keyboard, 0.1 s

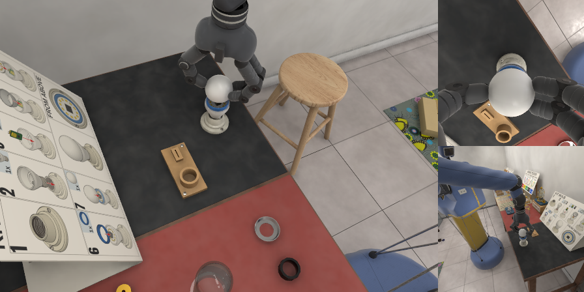R 50 547 492, 0 100 0, 96 0 -26, 48, tips 0 -37 161, 15 33 160, -15 33 161. Camera 664, 8 84 54, 100 -9 0

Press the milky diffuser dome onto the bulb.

> x15
